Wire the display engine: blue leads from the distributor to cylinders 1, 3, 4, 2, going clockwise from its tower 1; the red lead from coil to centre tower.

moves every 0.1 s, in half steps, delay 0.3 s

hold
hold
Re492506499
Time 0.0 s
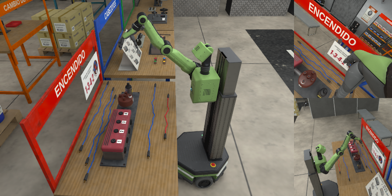C536 R462669631500600500400500494096t515488623i521606624m504606625r487607622e528678645

Re486508499
R498498500e490504499
hold
R500500500
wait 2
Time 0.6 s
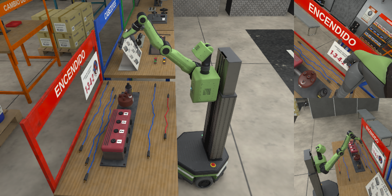C536 R462669631500600500400500494096t515488623i521606624m504606625r487607622e526679645

R476520496500498504500t500503501i500497501m500497500r500497500
R449544493499496508500t500511501i500489501m500488500r500488500
R431564491497496508500t500512501i500489501m500488500r500488500
R429572491497496510500t500512500i500488500m500488500r500489500
R435578492497496512500t500511500i500489500m500488500r500488500
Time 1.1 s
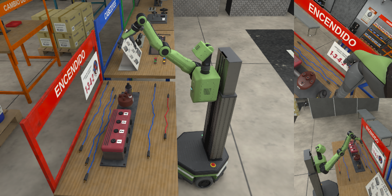C536 R457673630497600499400497492095t515492624i521601626m504602625r488602622e522685645

R441584494497496512500t500512500i500489500m500488500r500488500
R447590495499496510500t500511500i500489500m500489500r500489500
R455594496499496508500t500512500i500495500m500498500r500496500
R470596499497498508500t500501500m500497500r500498500
R482600502497498506500t500506499i500495499m500497499r500498500
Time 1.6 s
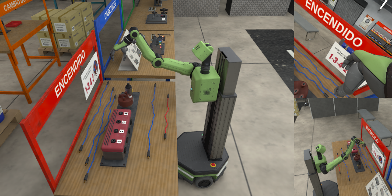C536 R438698629486599497402486488054t515512624i521581626m504581625r488582622e510709644

R499602506t501519496i500486498m500491498
R515598509500498498500t500503500i500497500m500499500
R533584511499500492500t500494501i500504501m500501501
R541566510499500490500i500508501
R529536507
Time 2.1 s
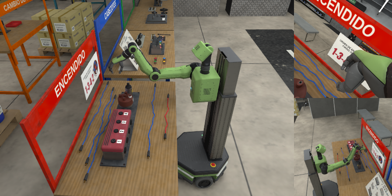C536 R436722629483598495402483487031t516527623i521571624m504576624r488580622e507739644

R510512503502500496500
hold
hold
R500498498500500500500
hold
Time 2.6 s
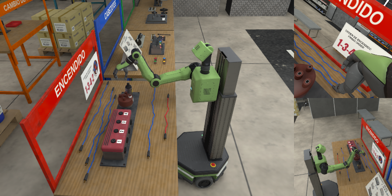C536 R442731631488599495402487487049t515515625i521579625m504579625r488579622e508748644

R500498498
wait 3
R500498498
R500490498e500490500
R500478500e500480500
R500468500e500468502
R500460500e500460500
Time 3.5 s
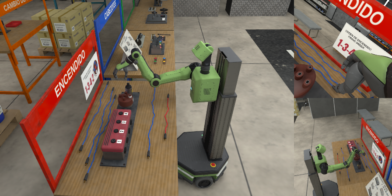C536 R442730631488599495402487487049t515515625i521579625m504579625r488579622e508747644

R500456500e500456500
R500454500e500454500
R500454500e500454500
R500456500e500458500
R500462500e500462500
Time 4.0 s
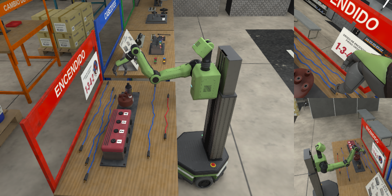C536 R442719631488599495402488487049t515515625i521579625m504579625r488579622e507736644

R500462500e500462500
R500462500e500462500
R500462500e500462500
R500462500e500462502
R500462500e500462502
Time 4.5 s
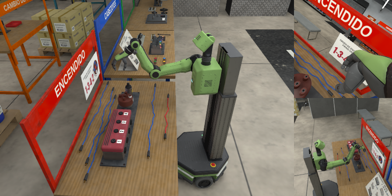C536 R441708631488599495402487487049t515515625i521579625m504579625r488579622e507725644

R502464500e500464500
R502464500e500466500
R500468500e500468500
R500466500e500466500
R500466500e500466500
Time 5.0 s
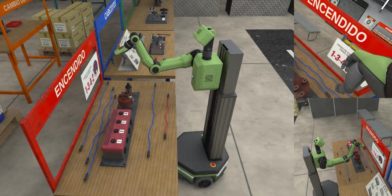C536 R442698631488599495402487487049t515515625i521579625m504579625r488579622e507715644

R500466500e500466500
R500464500e500464500
R500464500e500464500
R500466500e500466500
R500466500e500466500
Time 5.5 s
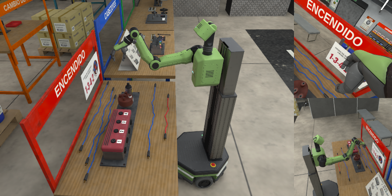C536 R442689631488599495402488487049t515515625i521579625m504579625r488579622e507706644

R500466500e500466500
R500464500e500464500
R500468500e502468500
R500478500e502478500
hold
